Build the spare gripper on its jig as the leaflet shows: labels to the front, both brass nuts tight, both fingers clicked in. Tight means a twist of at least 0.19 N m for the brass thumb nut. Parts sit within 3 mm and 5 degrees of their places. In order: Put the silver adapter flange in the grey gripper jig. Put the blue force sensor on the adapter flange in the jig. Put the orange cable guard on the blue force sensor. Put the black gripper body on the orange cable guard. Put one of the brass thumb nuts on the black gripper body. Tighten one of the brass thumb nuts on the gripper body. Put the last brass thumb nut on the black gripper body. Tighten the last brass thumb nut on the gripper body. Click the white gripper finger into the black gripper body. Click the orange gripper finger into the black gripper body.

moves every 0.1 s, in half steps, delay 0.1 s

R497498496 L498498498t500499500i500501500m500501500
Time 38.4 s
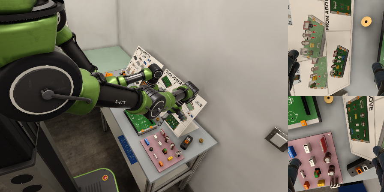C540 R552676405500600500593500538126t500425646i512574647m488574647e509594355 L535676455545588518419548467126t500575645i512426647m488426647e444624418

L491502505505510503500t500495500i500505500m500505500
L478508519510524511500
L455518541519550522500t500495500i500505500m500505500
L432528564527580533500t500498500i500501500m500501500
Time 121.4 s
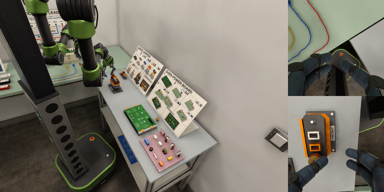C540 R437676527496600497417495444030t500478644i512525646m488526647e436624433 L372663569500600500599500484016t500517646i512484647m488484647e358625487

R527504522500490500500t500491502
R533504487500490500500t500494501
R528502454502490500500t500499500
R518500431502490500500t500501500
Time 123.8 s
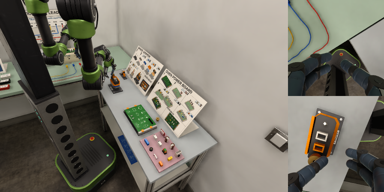C540 R439676524497600496439495421030t500479644i512525646m488526647e438625427 L372663569500600500599500484016t500517646i512484647m488484647e358625487

R518504544t500491502
R536504527t500498501i500497500m500496500
R543506506502498500500t500505499m500497499
R539508490t500504500m500497500
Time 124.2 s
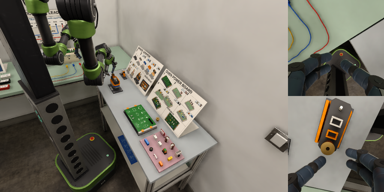C540 R441677533497600495441494419035t500473646i512525646m488525647e437623435 L372663569500600500599500484016t500517646i512484647m488484647e358625487

R526508484t500505500i500496500m500495500
Rt500504500i500496500
Rt500505500i500496500m500495500
R502500498t500505500i500496500m500495500
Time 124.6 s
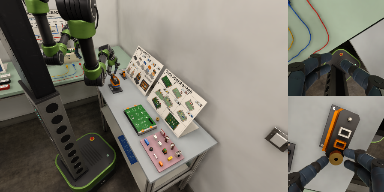C540 R446678532497600496442495419025t500479645i512521646m488520647e438624433 L372663569500600500599500484016t500517646i512484647m488484647e358625487

R502500498t500499500i500496500m500495500
Rt500499500i500496500m500495500
Ri500495500m500499500
Ri500498500
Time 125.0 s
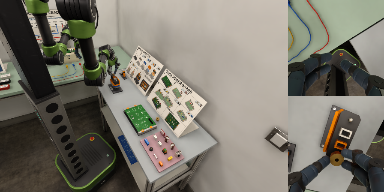C540 R446678532497600496442495419019t500480645i512517647m488516647e438624433 L372663569500600500599500484016t500517646i512484647m488484647e358625487

Rt500509497i500494498m500493498
Rt500516494i500490496m500488496
Rt500522490i500485493m500483493
R500498498502506500500m500483493
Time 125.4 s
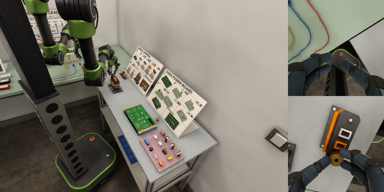C540 R446678532497600496442495419014t500483645i512514646m488514647e438624433 L372663569500600500599500484016t500517646i512484647m488484647e358625487

R499498496502530500500t500520491i500484493m500482492
R501498496500558500500t500522489i500482492m500479490
R501498496500578500500t500525487i500481491m500477489
R501498496500588498500t500527486i500480491m500476489
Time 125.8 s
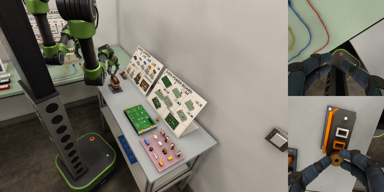C540 R446678532496600497428495431013t500484644i512513645m488514646e438624434 L372663569500600500599500484016t500517646i512484647m488484647e358625487

R501498494500592498500
R501496494500594498500
R501498494500594500500
R501496494500590500500
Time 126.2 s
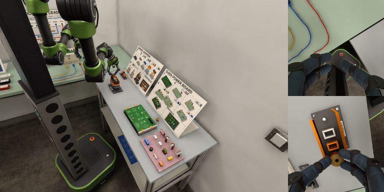C540 R446678532496600499403495475013t500484644i512513645m488514646e437622440 L372663569500600500599500484016t500517646i512484647m488484647e358625487

R501496496500564498500
R501496496500536498500
hold
R499498496500506500500
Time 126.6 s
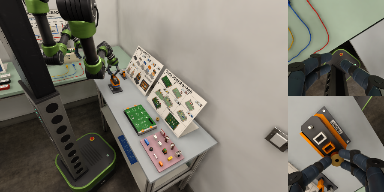C540 R446678531496600501400496508013t500484644i512513645m488514646e437621446 L372663569500600500599500484016t500517646i512484647m488484647e358625487

hold
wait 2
Rt500514494i500490496m500487495
Rt500499500i500499500m500499500
Rt500499500i500501500m500501500
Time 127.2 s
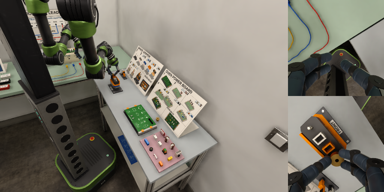C540 R446678531496600501401496509013t500484644i512513646m488515647e437620446 L372663569500600500599500484016t500517646i512484647m488484647e358625487

R501498496t500498500i500503500m500503500
Rt500497500i500504500m500503500
Rm500503500
Ri500503500
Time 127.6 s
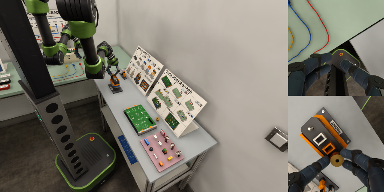C540 R446678531496600501401496510020t500480644i512517646m488518647e437620446 L372663569500600500599500484016t500517646i512484647m488484647e358625487

R500498498t500501500
hold
Rt500499500i500502500m500503499
R500498498500478500500t500498501i500502501
R500498498500442500500t500497501i500502501m500502500
R500498498500408500500
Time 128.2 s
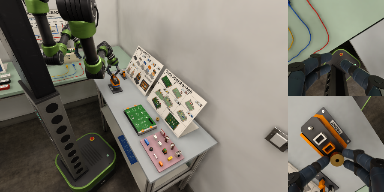C540 R446678531496600500400496508024t500479645i512520646m488521646e437620446 L372663569500600500599500484016t500517646i512484647m488484647e358625487

R500496498500386500500i500501500
R502498498502378500500
R500498500502376500500
R502500500504398499500t500505500i500495500m500495500
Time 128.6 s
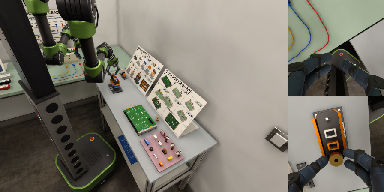C540 R446678531496600497412495453027t500477645i512521647m488522647e437623438 L372663569500600500599500484016t500517646i512484647m488484647e358625487

R502498500504434497500
Ri500495500m500495500
Rt500505500i500495500m500494500
R500500498t500499500i500495500m500499500
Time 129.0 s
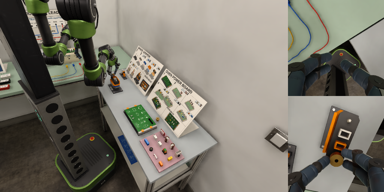C540 R446678532498600497441496419019t500481646i512517647m488518647e438624433 L372663569500600500599500484016t500517646i512484647m488484647e358625487

Rt500499500i500495500
Rt500501500i500499500m500497499
Rt500513495i500492496m500489496
Rt500522490i500485493m500482493
Rt500523489i500484492m500482492
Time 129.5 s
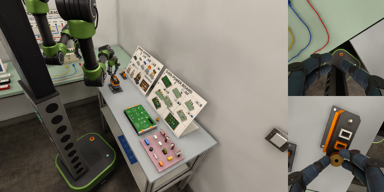C540 R446678532498600497442496419015t500483645i512513646m488516647e438624433 L372663569500600500599500484016t500517646i512484647m488484647e358625487

R500498498500516500500t500521490
R499498496500544502500t500520491
R499496496500570502500i500485494m500483493
R501498496500586500500t500521490i500484493m500482492
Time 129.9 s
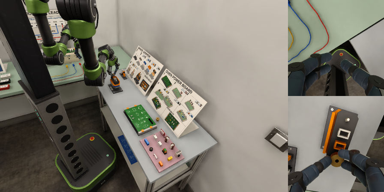C540 R446678532497600497432496427013t500484644i512512646m488515646e438624433 L372663569500600500599500484016t500517646i512484647m488484647e358625487

R499498496500592500500t500524488i500483492m500479491
R499498496500594498500t500527486i500481491m500477490
R499496496500594500500t500528485i500480491m500476489
R499496496500596500500m500475489
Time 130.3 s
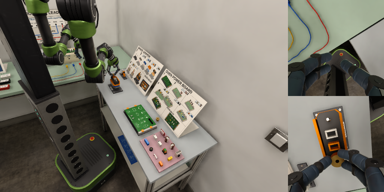C540 R446679531496600499405496468012t500484644i512510645m488516647e437622439 L372663569500600500599500484016t500517646i512484647m488484647e358625487

R498496500500580500500i500484493m500473488
R498496502500552498500t500526486i500489494m500471486
Ri500493496m500469485
hold
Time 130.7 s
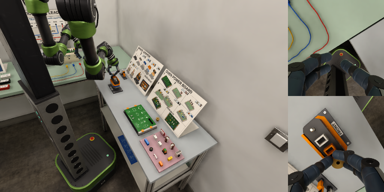C540 R446678530496600500400496507007t500486644i512502643m488519647e437621445 L372663569500600500599500484016t500517646i512484647m488484647e358625487

Ri500496498
hold
Rt500520490i500497499m500475489
Rt500507497i500499499m500491497
Rt500499500i500501500m500501500
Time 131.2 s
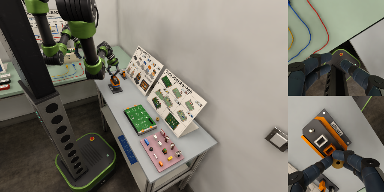C540 R446678530496600500400496509008t500486644i512502643m488519647e437620446 L372663569500600500599500484016t500517646i512484647m488484647e358625487

Rt500498500i500502500m500502500
Rt500497500i500503500m500502500
Rt500496500i500505501m500503500
Rt500491501i500518503m500505499
Rt500493501i500524504m500503499
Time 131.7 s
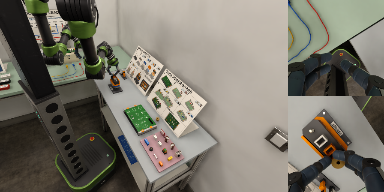C540 R446678530496600500401496510013t500483644i512503642m488523648e437620446 L372663569500600500599500484016t500517646i512484647m488484647e358625487

Rt500495501i500528505m500500499
Ri500529506
Rt500499501i500526505
Ri500502501
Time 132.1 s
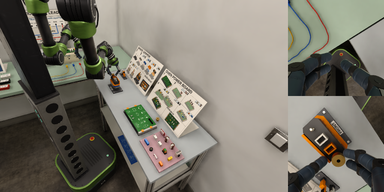C540 R446678531496600501401496510032t500476645i512526646m488525647e437620446 L372663569500600500599500484016t500517646i512484647m488484647e358625487

Ri500492500m500499500
Ri500488499
hold
hold
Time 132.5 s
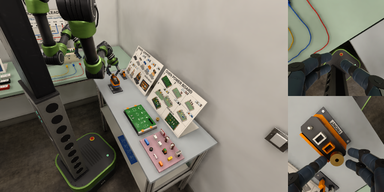C540 R446678531496600500401496510033t500475646i512527647m488524647e436620446 L372663569500600500599500484016t500517646i512484647m488484647e358625487

hold
R500498500500462500500t500502500i500499500m500498500
R500498502500422500500t500506498i500496499m500496499
R500498500500392500500t500502500i500499500m500499500
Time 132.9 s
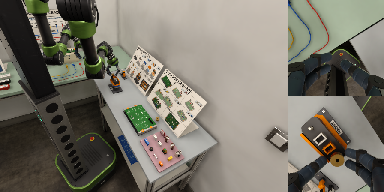C540 R446678531496600500400496506031t500476646i512524647m488523647e437620446 L372663569500600500599500484016t500517646i512484647m488484647e358625487

R500496500500380500500i500499500
R500498498502376500500t500498501
R500500500502382500500t500503500i500497500m500496500
R502500500504416499500t500505500i500496500m500495500
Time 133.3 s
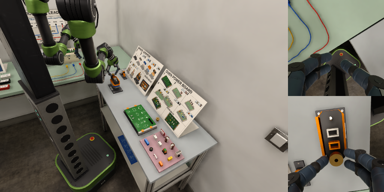C540 R446678532496600496416495446027t500478645i512522646m488522647e437623438 L372663569500600500599500484016t500517646i512484647m488484647e358625487

R502498500504452499500t500505500i500496500
Rt500505500i500496500m500495500
Rt500499500i500496500m500495500
Rt500499500i500496500m500499500
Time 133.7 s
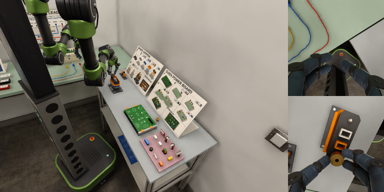C540 R446678532498600497442496419019t500482646i512518646m488518647e438624433 L372663569500600500599500484016t500517646i512484647m488484647e358625487

Ri500496500m500500499
Ri500495500
Rt500507498i500497499m500494498
Rt500516494i500490496m500487496
Rt500523489i500484492m500481493
Rt500521490
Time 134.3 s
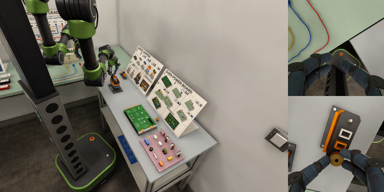C540 R446678532497600497442496419015t500483645i512514646m488516646e438624433 L372663569500600500599500484016t500517646i512484647m488484647e358625487

R500498498500506500500
R500498498500530500500i500485494m500482493
R500498498500558500500
R499498496500578500500
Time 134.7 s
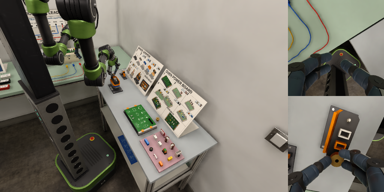C540 R446678532497600497436496424014t500484644i512513646m488516646e438624433 L372663569500600500599500484016t500517646i512484647m488484647e358625487

R499498496500588498500t500521490m500480492
R499498496500592498500t500523489i500484493m500478491
R499498496500594498500t500525487i500483492m500476489
R500498498500596500500t500527486i500483492m500474488
